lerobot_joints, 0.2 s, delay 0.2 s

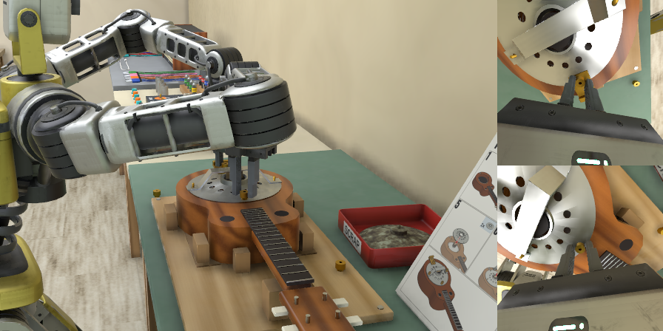R joints 109 50 -100 120 -77 88 37, 370 -177 93, 0 0 -100, 53 -85 0, 23. L joints 112 10 -105 91 -68 79 113, 415 -15 98, 0 0 -100, -61 79 0, 19. Torso joints 348. Base. Camera -146 -1092 485, 47 82 -31, 87 -50 0
{"right_j1.pos": 109.4, "right_j2.pos": 49.8, "right_j3.pos": -100.5, "right_j4.pos": 119.7, "right_j5.pos": -77.1, "right_j6.pos": 88.0, "right_j7.pos": 36.7, "right_grip.pos": 21, "left_j1.pos": 112.3, "left_j2.pos": 10.3, "left_j3.pos": -105.2, "left_j4.pos": 90.9, "left_j5.pos": -67.9, "left_j6.pos": 79.4, "left_j7.pos": 113.4, "left_grip.pos": 17, "t1.pos": 347.6, "forward.pos": 0.0, "left.pos": 0.0, "turn_left.pos": 0.0}

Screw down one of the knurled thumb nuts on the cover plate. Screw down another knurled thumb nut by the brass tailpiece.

{"right_j1.pos": 112.1, "right_j2.pos": 49.4, "right_j3.pos": -103.7, "right_j4.pos": 119.6, "right_j5.pos": -75.9, "right_j6.pos": 86.1, "right_j7.pos": 79.7, "right_grip.pos": 0, "left_j1.pos": 108.5, "left_j2.pos": 11.0, "left_j3.pos": -100.6, "left_j4.pos": 90.7, "left_j5.pos": -71.7, "left_j6.pos": 83.3, "left_j7.pos": 71.4, "left_grip.pos": 0, "t1.pos": 348.0, "forward.pos": -0.2, "left.pos": 0.0, "turn_left.pos": 0.0}
